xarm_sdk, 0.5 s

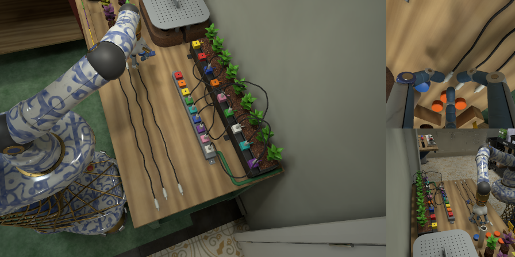R 482 331 47, 1 1 -100, -100 -9 -1, 26, tips 0 -21 133, 18 11 132, -18 11 132. Base. Camera 379 -404 929, 23 36 -90, 93 -35 9
arm.set_servo_cartesian([481.8, 331.4, 47.4, -179.4, 0.3, -84.7])
arm.set_gripper_position(157)
arm.move_thumb(0.0, -21.0, 132.6)
arm.move_index(18.3, 10.5, 132.2)
arm.move_middle(-18.4, 10.9, 132.2)
base.move(0.0, 0.0, 0.0)

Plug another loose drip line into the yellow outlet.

arm.set_servo_cartesian([482.6, 331.4, 33.5, -180.2, -0.5, -89.2])
arm.set_gripper_position(159)
arm.move_index(19.1, 11.3, 132.2)
arm.move_middle(-18.8, 10.9, 132.3)
base.move(0.0, 0.1, 0.0)
